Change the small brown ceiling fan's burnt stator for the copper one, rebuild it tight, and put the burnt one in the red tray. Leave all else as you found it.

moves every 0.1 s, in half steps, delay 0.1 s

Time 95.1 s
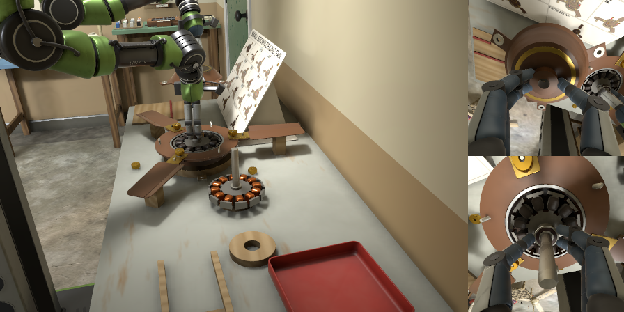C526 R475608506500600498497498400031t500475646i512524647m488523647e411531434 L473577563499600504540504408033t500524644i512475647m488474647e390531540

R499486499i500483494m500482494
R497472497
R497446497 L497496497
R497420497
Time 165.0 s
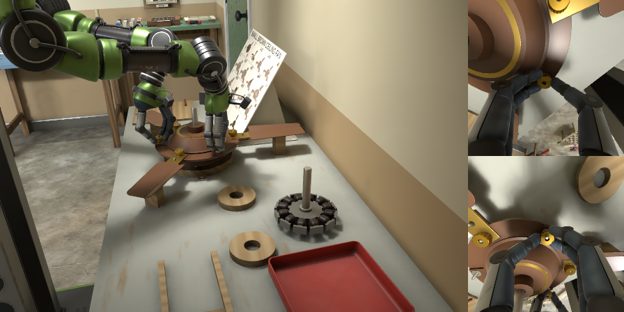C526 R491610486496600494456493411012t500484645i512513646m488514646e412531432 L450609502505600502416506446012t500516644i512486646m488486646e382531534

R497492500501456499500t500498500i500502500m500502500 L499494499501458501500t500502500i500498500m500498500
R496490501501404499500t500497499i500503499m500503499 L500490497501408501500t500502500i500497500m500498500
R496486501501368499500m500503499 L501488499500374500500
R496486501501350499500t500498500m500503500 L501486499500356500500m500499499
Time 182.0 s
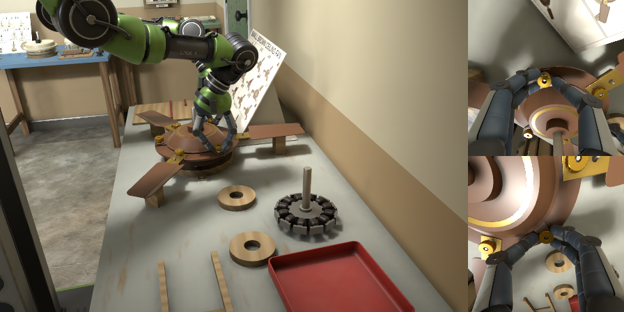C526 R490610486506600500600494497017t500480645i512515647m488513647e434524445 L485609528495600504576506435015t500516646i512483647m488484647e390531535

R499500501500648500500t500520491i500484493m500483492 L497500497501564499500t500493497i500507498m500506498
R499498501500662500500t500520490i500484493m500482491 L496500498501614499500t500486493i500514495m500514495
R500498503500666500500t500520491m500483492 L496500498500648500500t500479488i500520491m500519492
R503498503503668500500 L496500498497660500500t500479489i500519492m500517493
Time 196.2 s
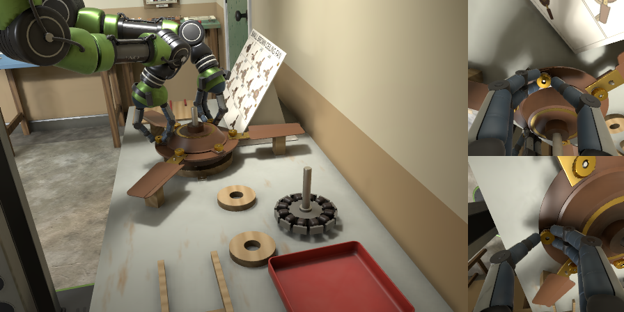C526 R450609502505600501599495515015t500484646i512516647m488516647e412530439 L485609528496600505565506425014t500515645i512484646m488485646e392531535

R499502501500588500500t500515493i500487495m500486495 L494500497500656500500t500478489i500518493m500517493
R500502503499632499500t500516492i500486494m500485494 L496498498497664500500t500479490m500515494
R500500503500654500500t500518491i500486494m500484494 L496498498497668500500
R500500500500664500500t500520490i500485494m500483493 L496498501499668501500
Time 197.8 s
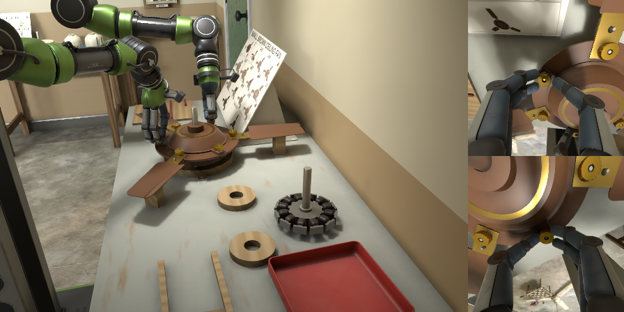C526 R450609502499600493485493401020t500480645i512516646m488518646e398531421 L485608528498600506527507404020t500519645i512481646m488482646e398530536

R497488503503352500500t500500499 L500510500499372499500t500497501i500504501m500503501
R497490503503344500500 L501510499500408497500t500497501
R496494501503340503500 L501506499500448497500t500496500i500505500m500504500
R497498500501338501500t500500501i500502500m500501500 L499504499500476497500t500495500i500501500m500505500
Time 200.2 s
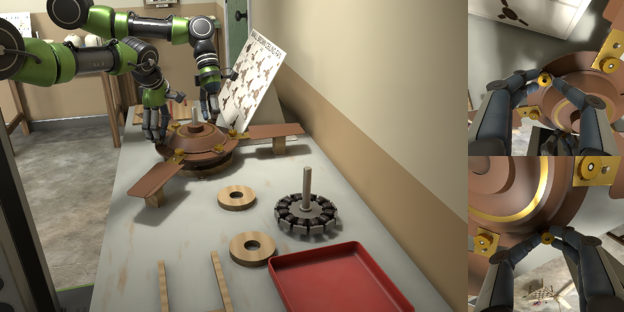C526 R451610502497600494461494408013t500484644i512514646m488515646e398531420 L485608528496600506547507412022t500520645i512481647m488481646e395530536

Rt500498500i500502500m500503500 L499508499500416497500t500497501
R497500500t500498500i500502499 L500504500500456497500t500495500i500505500m500505500
Lt500494500i500500499m500501500
L499502499t500494500i500499500
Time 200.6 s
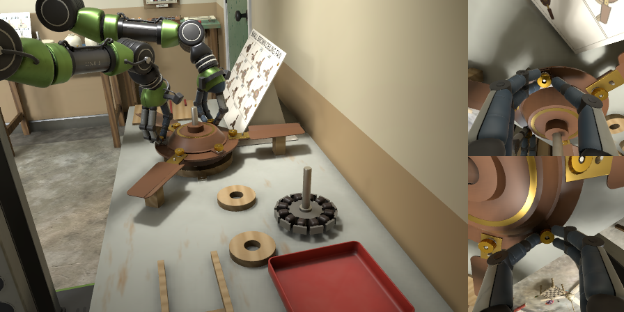C526 R450610503498600495457495410019t500482644i512517646m488518646e398531420 L485609528495600504576506435015t500516646i512484647m488484647e391531535

Rt500501500 Lt500495498i500505499m500506498
Lt500487494i500513496m500514495
Lt500480489i500520492m500520491
Lt500479489i500520492m500520492
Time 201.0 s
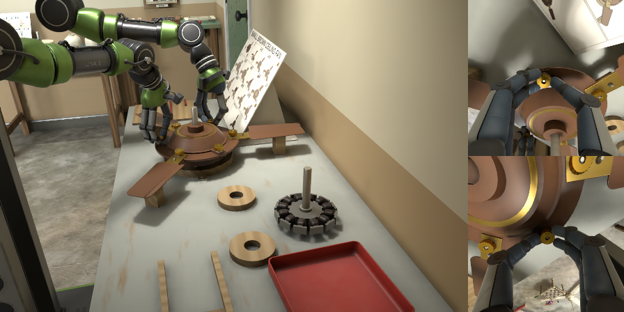C526 R451610503498600495457495410018t500482644i512517645m488518646e398531420 L485609528495600504576506436012t500514645i512485646m488485647e391531535

Lm500519492
Ri500499500 Li500518493
R497500500
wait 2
R497498500500494500500 L497500497500506500500
R497496500500464500500i500498500 L497500497500536500500t500471483i500525488m500526487
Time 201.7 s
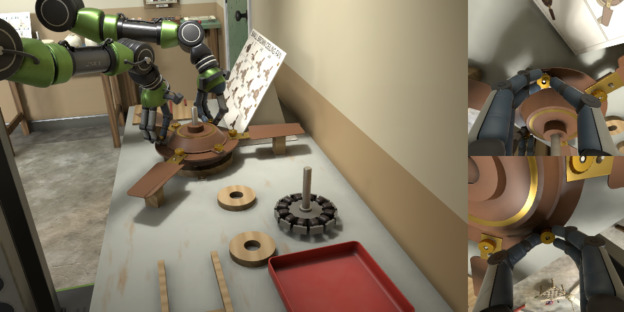C526 R451610503498600495457495410018t500483644i512518646m488518646e398531420 L485609528495600504576506436011t500514645i512486646m488485646e391531535

R496492498500430500500 L494500497500570500500t500469480i500527486m500529485
R496490498500398500500 L494500497500604500500t500469480i500528486
R494488500500372500500i500498499 L493500498499630499500t500472483i500525488m500527487
R496488501501354501500i500500499 L493500498497650500500t500469481i500527486m500529485
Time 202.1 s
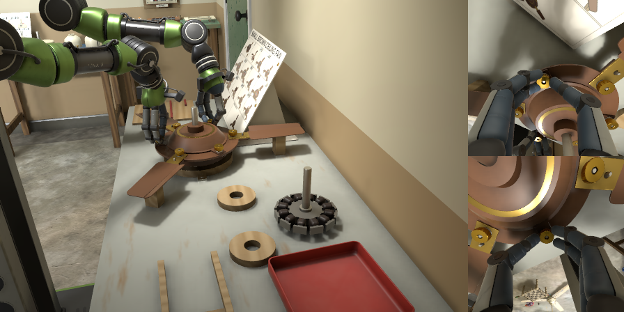C526 R450609502500600493491493401018t500482644i512516646m488518646e399531422 L485610528497600506549507413010t500513644i512486646m488486646e396530536

R496490501503344500500t500501499i500501500 L493498498497660500500
R496494501503340503500 L494498500499666501500
R497498500503338503500 L494498500497668503500
R497502500500338503500 L496498501497648503500t500480490i500517493m500518492
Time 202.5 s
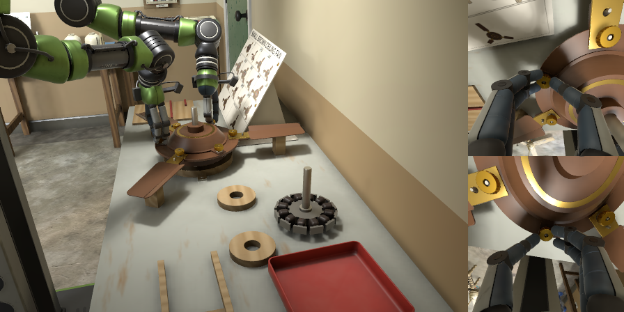C526 R450608502505600495566493425018t500482644i512517645m488518646e405531429 L484610528503600507468507405010t500514644i512487646m488486646e407527536

R497506497500338503500t500498501i500502501m500502500 L496498501498600504500t500496499i500503499m500503499
R497508497499356501500t500501502i500498501m500496500 L497496500500534503500t500501500i500499500m500499500
R497508497499398501500i500497501 L500492497501458501500t500502500i500498500m500498500
R497506497499442501500t500503501i500496501 L500490497500398500500t500503500i500497500m500497500
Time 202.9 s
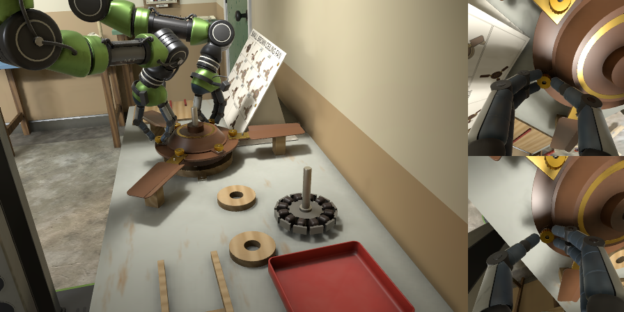C526 R450609502506600501600494498018t500482645i512517646m488517646e411531437 L484609528504600504427506432014t500516645i512485646m488484647e412526536

R497504497499472501500t500505500i500500501m500501500 L501486499500362500500i500497500m500497500
R496502498499506501500t500510496i500492497m500493498 L501486499499344499500
R497502500497556500500t500522488i500481491m500481492 L501492499499340499500
R499502501500608500500t500527484i500476488m500475489 L501498499499338499500t500501500i500498500m500499500
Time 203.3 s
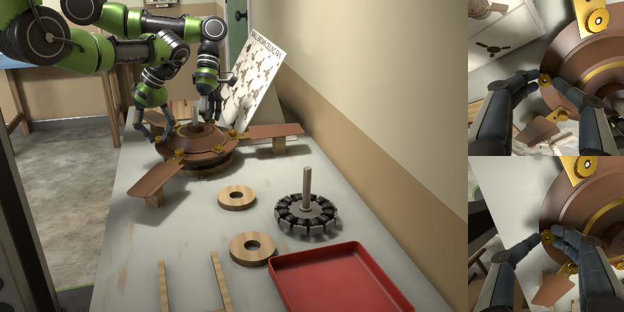C526 R449610502505600501599495512013t500486645i512515647m488516646e412530438 L485608528501600507487507401020t500518645i512482646m488481647e402529536

R500500503500642500500t500523487i500479490m500477490 L501504499499338499500t500502500
R501498501500660500500t500526485i500478489m500475488 L503508497497354497500t500497501i500505500m500505500
R500498500501664501500t500529483i500476488m500473487 L502508496499398496500i500505500
R500498500503666500500t500530481i500475487m500472485 L502506496499442496500t500496500i500505500m500506500
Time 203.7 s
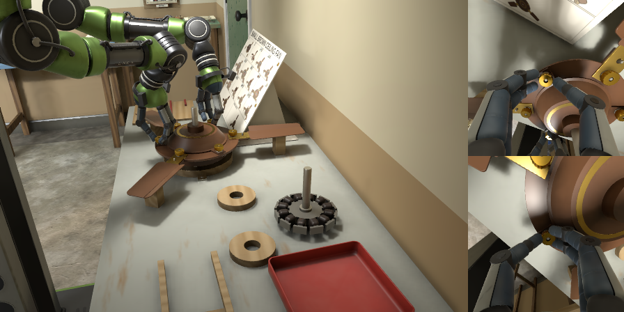C526 R450610503505600496583493445010t500487644i512513646m488515646e406531431 L485609528495600505564507424018t500518645i512483647m488482647e392531535

R501498499503664500500 L500504497500474497500t500501500i500499500m500506500
R500498497503660500500 L499502499501498499500t500489496i500509497m500509497
R500498497503648500500 L497502497501538499500t500476488i500519492m500519491
R497498497504638499500 L497500497501576499500t500466479i500528486m500527485
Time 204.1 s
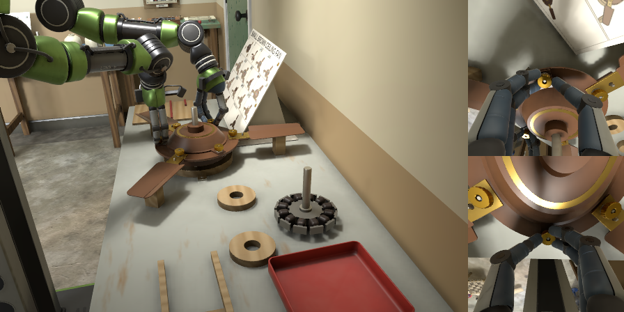C526 R451610503501600493513493401010t500487644i512512645m488515646e400531423 L485609528495600504575506435013t500516645i512485646m488486647e391531535

R497498500504608499500t500516492i500487494m500485494 L496500496500612500500t500471483i500523489m500523488
Rt500501500i500501500m500500501 L494498497500636500500t500477488i500518492m500520491
R494496500503514497500t500499500i500502500m500502500 L494498497497646500500
R494492500501460499500t500498500i500502500m500503500 L494498497497644500500t500474486i500521490m500523489
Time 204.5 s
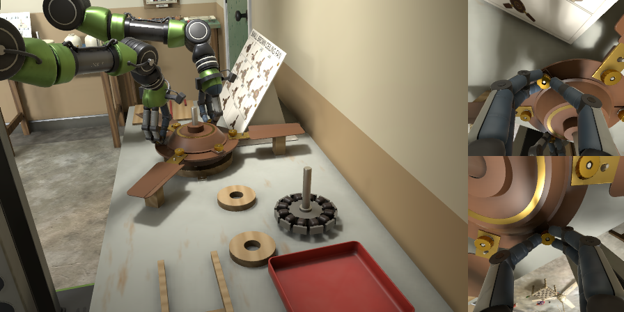C526 R451610503497600495460494409013t500485644i512514646m488516646e398531420 L485610528498600507528507404010t500514644i512486646m488486646e399530536

R493490501501418499500t500498500i500502500m500503500 L496498498497636500500t500470482i500525487m500527486
R493488501500384500500m500502500 L494498500499638501500t500469481i500526487m500528485
R494488500501362499500t500501499 L496498501499644501500t500473485i500522489m500524488
R496490501503348500500 L496498501499616501500t500488495i500510496m500511496
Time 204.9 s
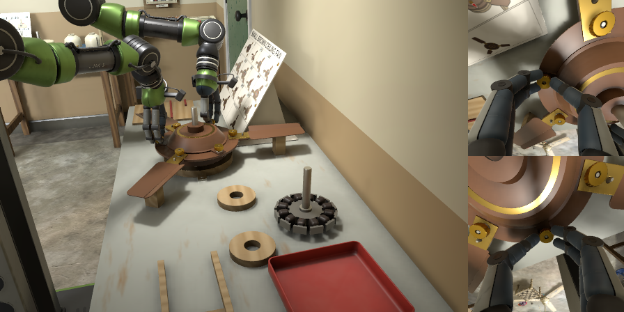C526 R450609502500600493500493400019t500481645i512517646m488519646e399531423 L484610528504600506455507411010t500514644i512487646m488486646e409527536

R497494500504340502500 L497496500499568501500t500501500i500499500m500499500
R499496501503338503500t500501499 L499494499500492503500t500502500i500498500m500498500
R497498500501338501500 L500490497501424501500t500502500i500497500m500497500
R496502498500338503500 L501488499500376500500t500502500i500497500m500497500
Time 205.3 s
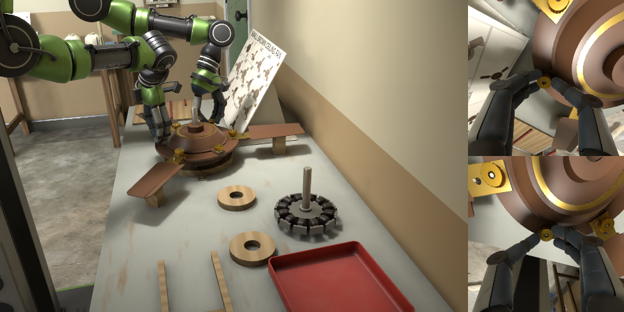C526 R450608502505600496574494433018t500483643i512517646m488519646e406531430 L484609528504600504429506429016t500517644i512484646m488483647e411526536

R496506496499342501500t500498502i500499500m500499500 L500486497500350500500t500502500
R496508496499376501500t500500502i500496500m500496500 L500488497499342499500
R497508497497420503500 L500494497499338499500
R497506497497460503500t500503501i500501501m500496501 L501502499499338499500i500499500m500499500
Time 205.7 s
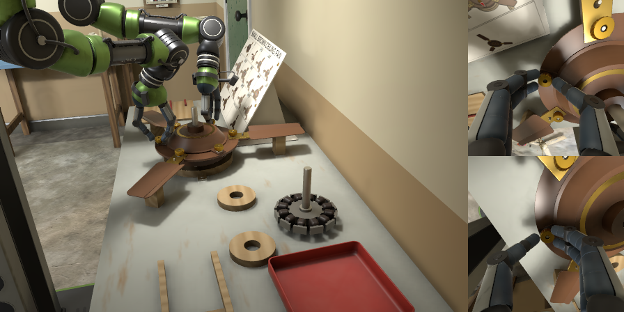C526 R450609502506600501600494504018t500482645i512516647m488517646e411530438 L485608528500600507498507400020t500519644i512482646m488481647e400529536

R499502499499484501500t500504500i500501500m500501500 L501508499497340497500t500500501i500502501m500503500
R497502500500532500500t500505500 L503508497499374496500t500497501i500504500m500506500
R499500501499584499500t500509496i500490496m500490496 L502506496499420496500i500505500
R500500503499628499500t500521489i500479492m500479492 L501504499499460496500t500496500i500505500m500506500
